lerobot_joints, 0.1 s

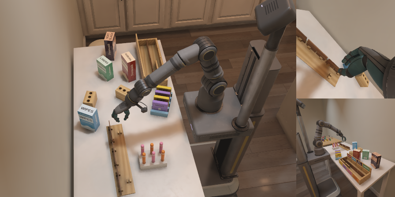R joints -13 13 -1 110 -13 20 19, 531 99 176, 2 0 -100, 100 8 2, 20, tips 13 23 104, 18 55 105, 3 56 105. Torso joints 575. Base. Camera 542 996 1373, -10 -64 -76, -99 15 1
{"j1.pos": -13.0, "j2.pos": 13.3, "j3.pos": -1.1, "j4.pos": 109.7, "j5.pos": -13.4, "j6.pos": 19.8, "j7.pos": 18.7, "grip.pos": 24, "thumb_x.pos": 12.5, "thumb_y.pos": 23.1, "thumb_z.pos": 104.2, "index_x.pos": 17.6, "index_y.pos": 55.0, "index_z.pos": 105.0, "middle_x.pos": 3.2, "middle_y.pos": 55.6, "middle_z.pos": 105.0, "t1.pos": 574.9, "forward.pos": 0.0, "left.pos": 0.0, "turn_left.pos": 0.0}

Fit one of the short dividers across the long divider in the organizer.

{"j1.pos": -24.0, "j2.pos": 23.2, "j3.pos": -4.8, "j4.pos": 98.9, "j5.pos": -20.8, "j6.pos": 22.6, "j7.pos": 32.5, "grip.pos": 25, "thumb_x.pos": 12.5, "thumb_y.pos": 22.1, "thumb_z.pos": 104.3, "index_x.pos": 17.6, "index_y.pos": 55.9, "index_z.pos": 105.0, "middle_x.pos": 2.5, "middle_y.pos": 55.1, "middle_z.pos": 105.0, "t1.pos": 574.9, "forward.pos": 0.2, "left.pos": 0.0, "turn_left.pos": 0.0}
